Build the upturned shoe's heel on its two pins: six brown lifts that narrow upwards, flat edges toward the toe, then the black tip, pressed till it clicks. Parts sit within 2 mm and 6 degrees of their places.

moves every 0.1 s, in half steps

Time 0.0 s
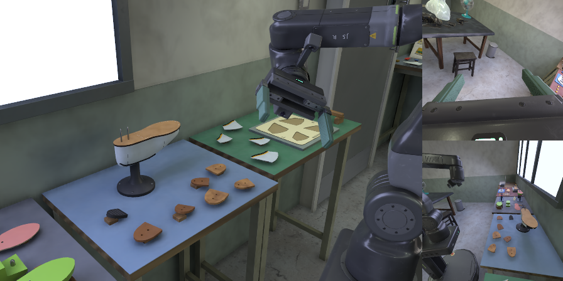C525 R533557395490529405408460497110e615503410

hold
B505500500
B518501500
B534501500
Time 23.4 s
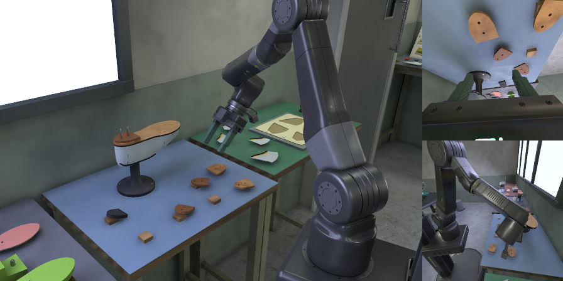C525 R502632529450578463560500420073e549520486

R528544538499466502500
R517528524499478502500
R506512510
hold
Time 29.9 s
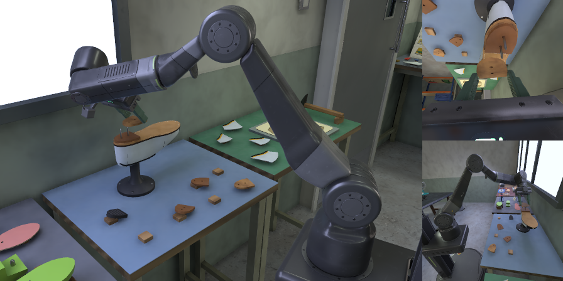C525 R446598510534578553415501553054e507527446

R464498496502542501500
R480500499502526501500
R494500499500512500500
hold
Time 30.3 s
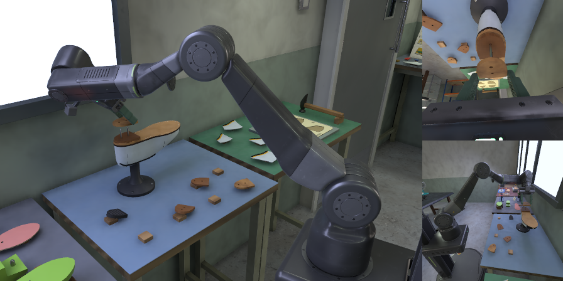C525 R440599509545578544429500571054e497537449

hold
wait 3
R503498504
hold
R504498502
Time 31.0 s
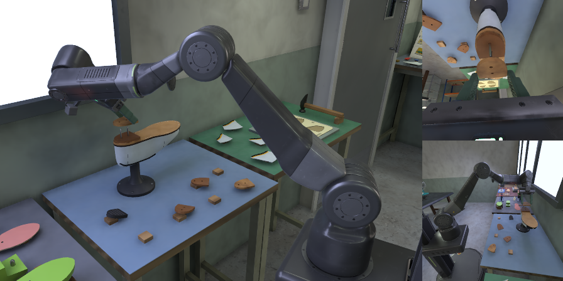C525 R440599509545578544429501571054e497537449

hold
hold
R504510502501502503500
R504520502
R503520499
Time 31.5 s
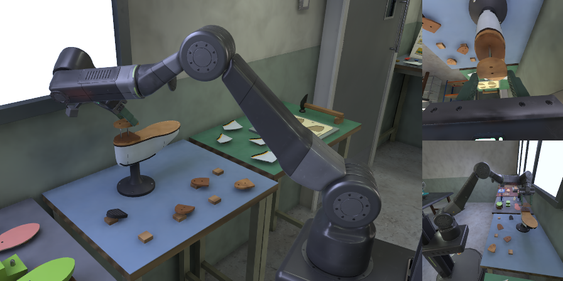C525 R440601510544578544430499571054e497537449

R503516499
R503516499
R503518499
R503522499
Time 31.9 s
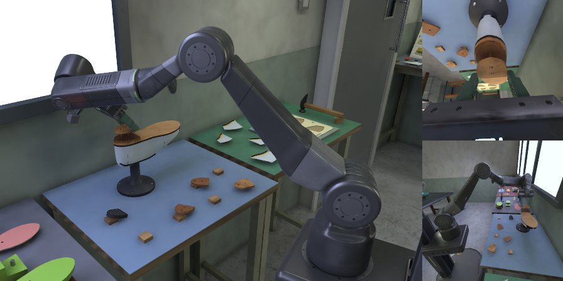C525 R440605509544578544430500571054e497538449

R502524501
R502522501
R502518501
R503508499
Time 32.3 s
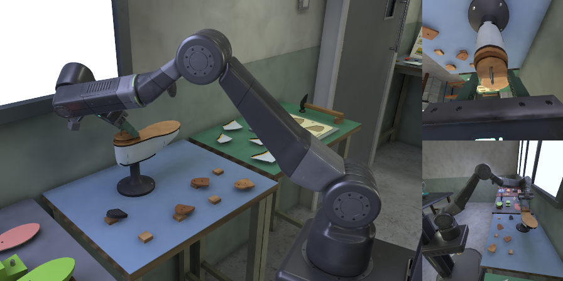C525 R440610510544578544430500571054e496539450

R503500499
R503498499
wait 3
R502498501500500500514
hold
hold
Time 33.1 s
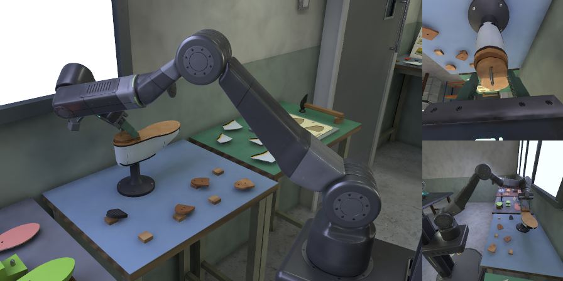C525 R440610510544578544430500571055e496539450

hold
hold
hold
R504496497
R502480487499498502500
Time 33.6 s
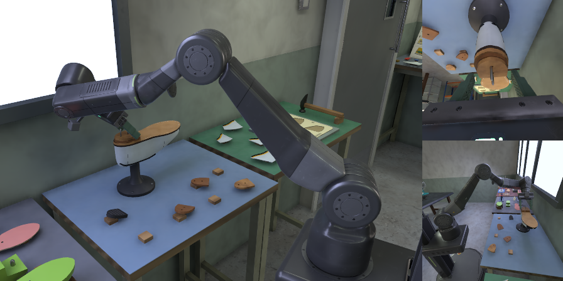C525 R440609509544578544430500571068e496539449

R500460473498496504500
R509444453496490505500
R522446440493482505500
R546480440492478507500
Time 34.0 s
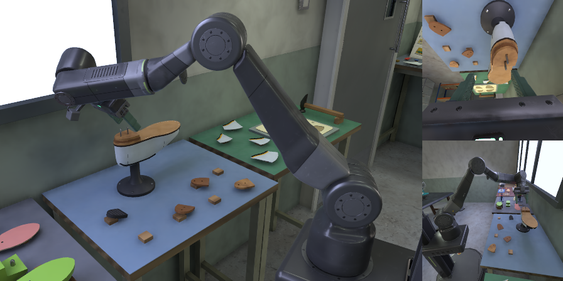C525 R442600500538580545424499565068e503530444

R566524450490478506500
R575554463491480505500
R574568471491480505500
R569574476491478505500
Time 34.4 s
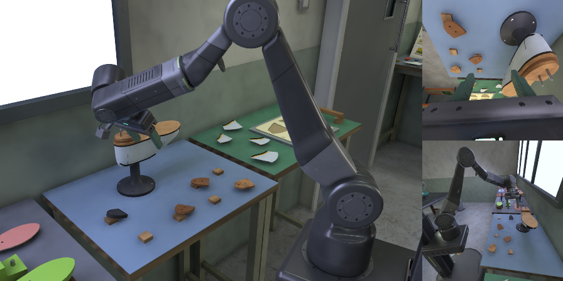C525 R457610491528585546415500552068e518518439

R568576479488478506500
R567576481488478506500
R568576479489480504500
R567576477489480504500
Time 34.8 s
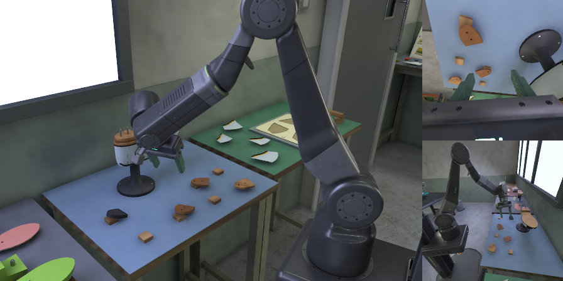C525 R473629486516589542407500536068e525514438

R562572477489480504500
R551554478492484503500
R535536482495488502500
R519518489
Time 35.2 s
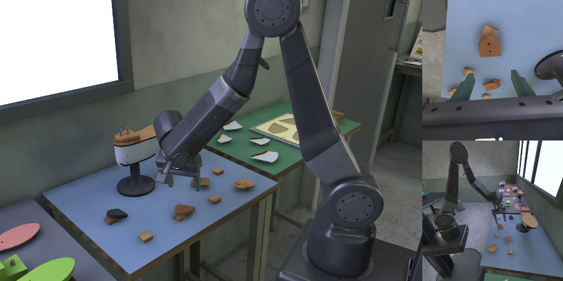C525 R482639482510591539403500526068e527513438

R506504496498498499500
hold
hold
R502514501
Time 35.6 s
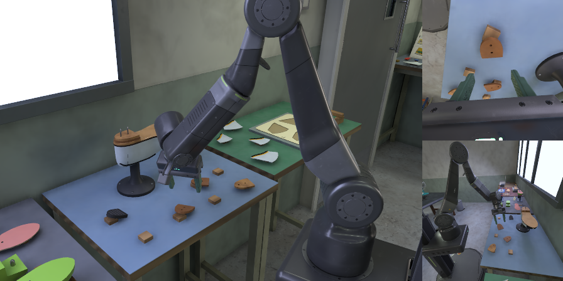C525 R482640482510592539403501525068e526513438

R500532500
R501546498500502500500
R501552498
R501546498
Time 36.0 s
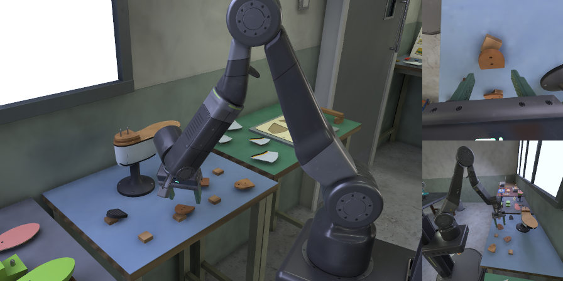C525 R482650482511592539403501526068e519517439

R500532496
R500518496
R501508498
R503502499
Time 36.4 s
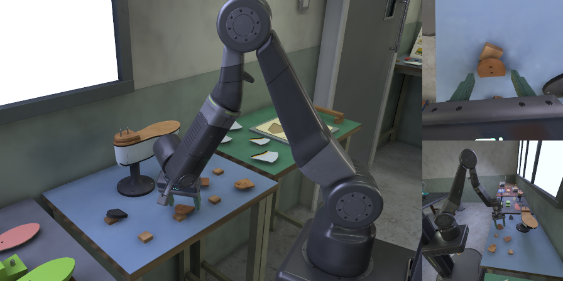C525 R482654481511592539403501525068e515520440

R503500499
hold
R502498501500500500479
hold
R503500499
R501500498
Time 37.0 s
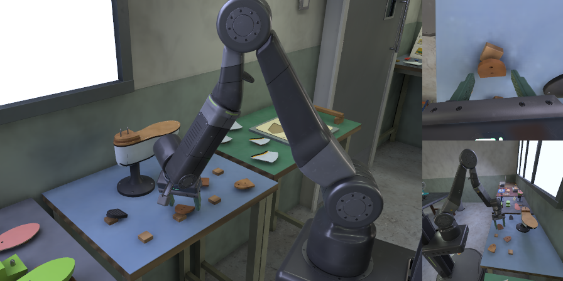C525 R482654481511592539403501526063e515520440

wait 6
R503500499
hold
hold
R500474504502502501500
R496448509503506499500
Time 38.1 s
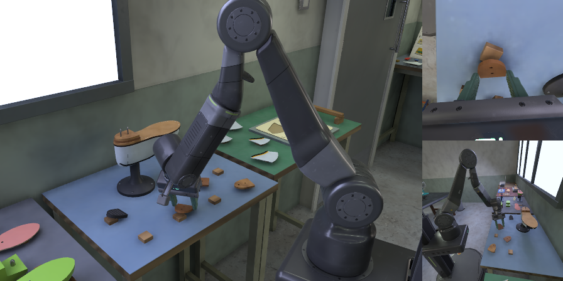C525 R482653481511591539403500526051e516519439

R488420516507512499500
R478406523511518496500
R470398526512520494500
R465400527512520494500
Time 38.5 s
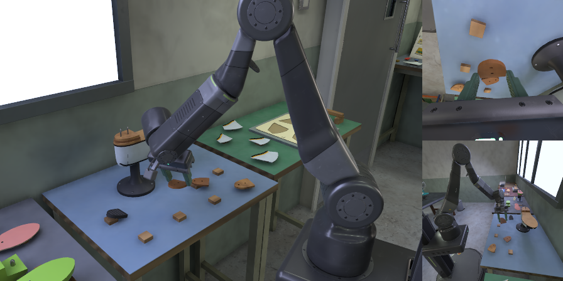C525 R477633486518589543407501537051e524514438

R458404531512520494500
R453408533512522494500
R447412537512522494500
R443418539512522493490
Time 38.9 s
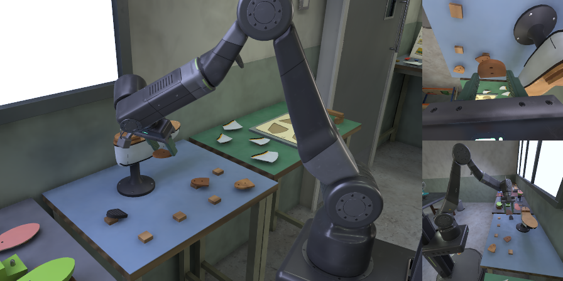C525 R466613493528584546414501552051e523515439

R436428545512520493500
R428438548511520492500
R424454552511520492500
R422470551511520492500
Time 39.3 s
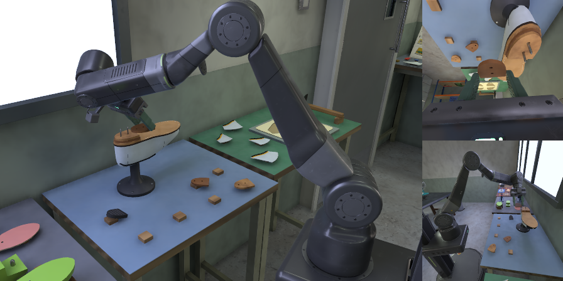C525 R453600501539579547422501563050e509525444

R437488543510516494500
R456500532506510496500
R478502518
hold
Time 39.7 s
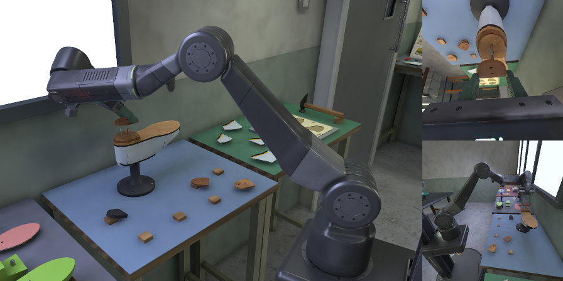C525 R440598509547575546429501571050e497538449

hold
hold
R502512501501502498500
R500524500
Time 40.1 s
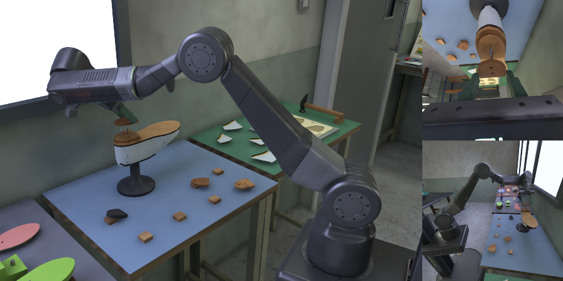C525 R440599509547575546430501571050e496538449

R500524500
R502518501
R504520500
R504524500
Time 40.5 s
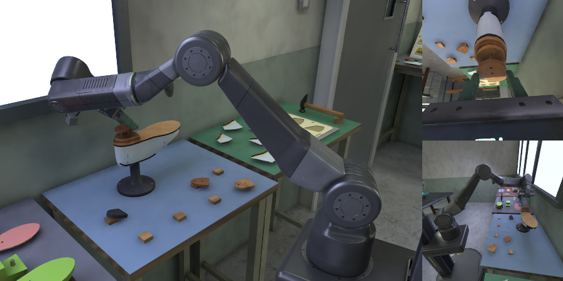C525 R440604510548575546430501571050e495540449

R503526499
R500522500
hold
R503500499
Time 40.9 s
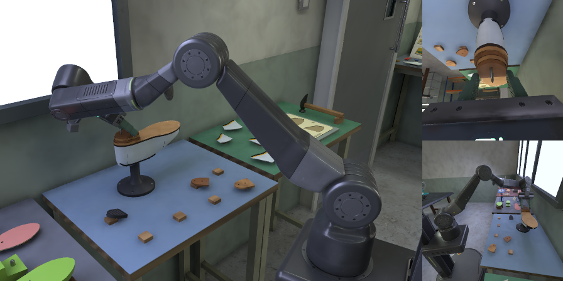C525 R440608510548574546430501571050e494541449

hold
hold
R502500501500500500513
hold
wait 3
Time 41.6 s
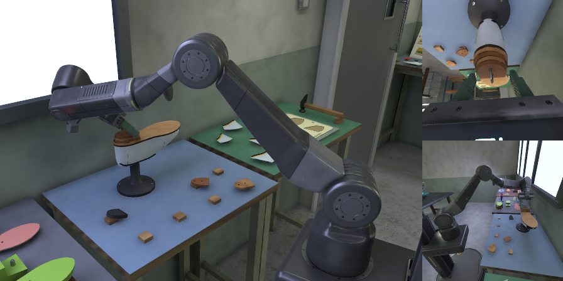C525 R440609510548574546430501571063e494541449

hold
R502484496499496502500
R500462491499490502500
R514448489499472502500
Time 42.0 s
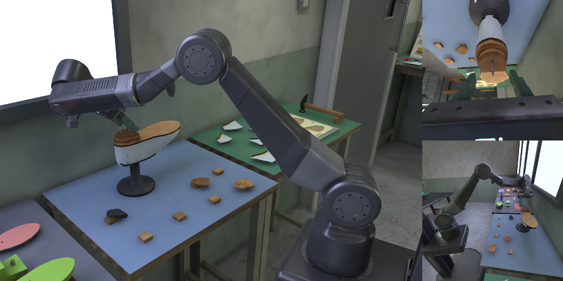C525 R440604509545575549426501567063e496539448

R542452491499450502500
R568468497499436502500
R581494506499430502500
R584514509497430501500
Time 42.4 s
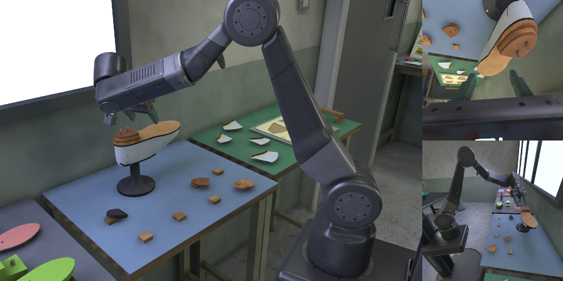C525 R452599508520575562405500531063e518518442

R582526509496430498500
R581530508498430499500
R579534507497432501500
R580536505496432500500
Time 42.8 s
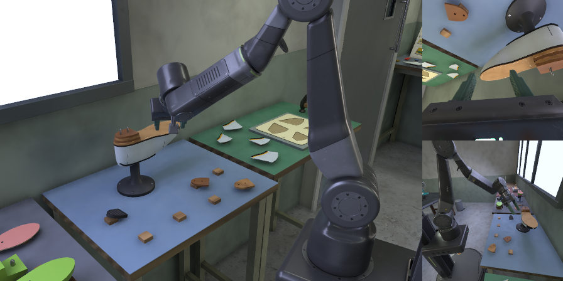C525 R471606510483577562404501473063e543506441

R578538504496430498500
R566534501498440499500
R545524499497460501500
R527516500497474501500
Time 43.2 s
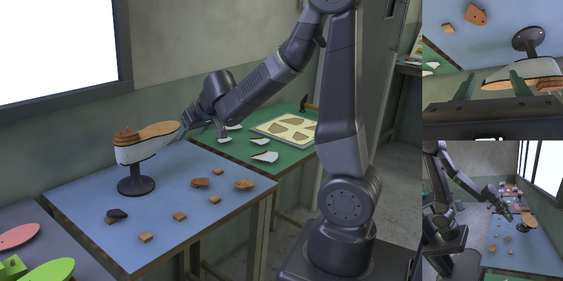C525 R483612511463578551420501440063e556503442

R522512500498480499500
R522512500500480500500
R524512501500480500500
R525512503500480500500e506498496
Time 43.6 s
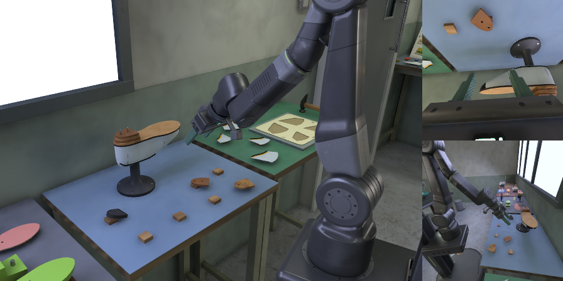C525 R488615511455578544430501428063e559503443

R523508507499482497500e504498491
R520510501499484497500
R519512493498484499500
R518512495498484499500
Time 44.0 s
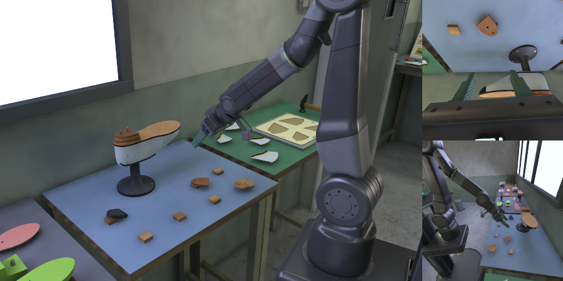C525 R493617512450578537441500420063e560502441

R515510496499484497500
R514510498499484497500
R516508499500486500500
R516508499500486500500
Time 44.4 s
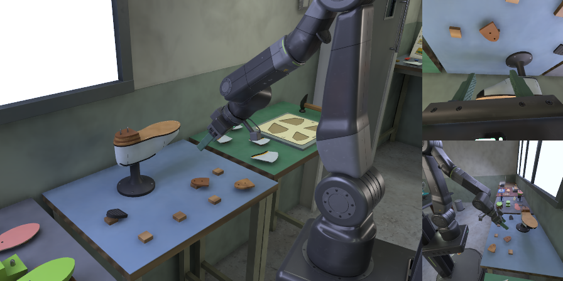C525 R496619511446578532450500414063e562502442

R516508499500484500500
R524514501498478499500
R538522500499468497500
R547526500499458497500
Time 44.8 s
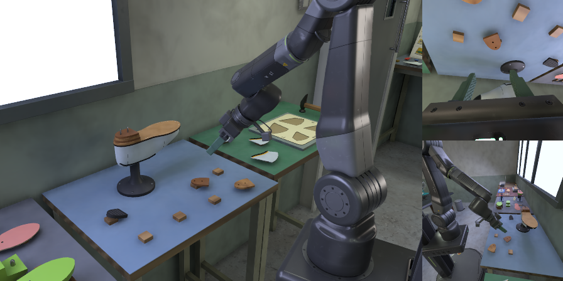C525 R503623511442579520468500405063e563503446

R555530500501450498500
R569538500501440498500
R578544500501432498500
R582548500499430497500
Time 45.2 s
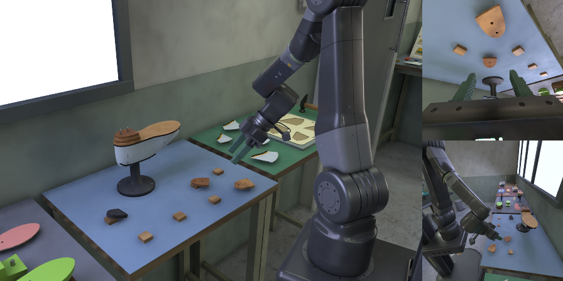C525 R518631512440580493513500401063e563506461

R576546499499436497500
R559536497501450498500
R539524497501466498500
R519512498
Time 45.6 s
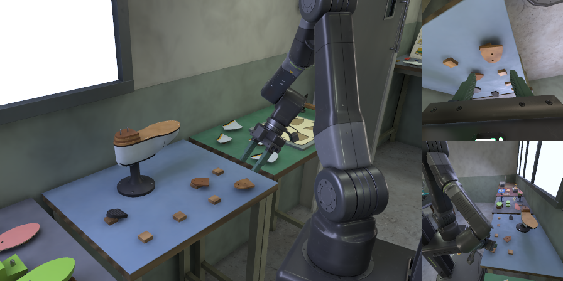C525 R529638512446580473544500410063e563512476

hold
hold
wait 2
R499498497
R497498496
